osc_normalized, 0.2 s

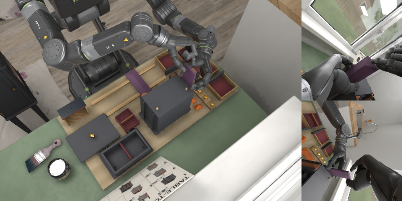R 633 92 1091, 70 0 -71, -1 100 0, 14, tips 15 26 124, 15 68 126, 6 43 74, -10 40 66, -22 39 60. L 649 97 1004, 1 -100 -1, -100 -1 1, 51, tips 15 -13 124, 23 -79 125, 6 -79 125, -10 -41 58, -21 -39 54. Base. Camera 967 -324 1887, -34 26 -90, 59 81 1

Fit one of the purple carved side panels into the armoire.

[0.038, -0.001, -0.034, 0.000, 0.000, 0.000, 0.71, 0.000, 0.000, 0.000, 0.000, 0.000, 0.000, 0.000, 0.000, 0.000, 0.000, 0.000, 0.000, 0.000, 0.000, 0.000, 0.000, 0.000, 0.000, 0.000, 0.000, 0.000, 0.24, 0.000, 0.000, 0.000, 0.000, 0.000, 0.000, 0.000, 0.000, 0.000, 0.000, 0.000, 0.000, 0.000, 0.000, 0.000, 0.000, 0.000, 0.000]
